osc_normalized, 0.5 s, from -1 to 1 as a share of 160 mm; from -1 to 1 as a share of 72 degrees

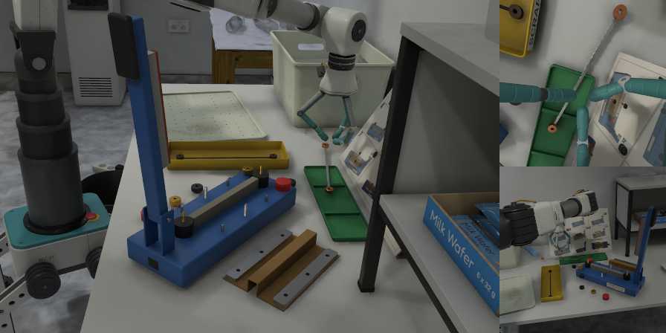R 568 -572 763, 1 0 -100, 81 -59 0, 16, tips 0 -15 167, 13 7 167, -12 7 168. Base. Camera -184 -1440 1282, 46 76 -45, 87 -50 4

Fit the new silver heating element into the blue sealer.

[-0.013, -0.028, -0.350, 0.003, 0.003, 0.012, 0.88, 0.000, 0.010, 0.002, -0.019, -0.009, -0.005, 0.020, -0.009, -0.005, 0.000, 0.000, 0.000]
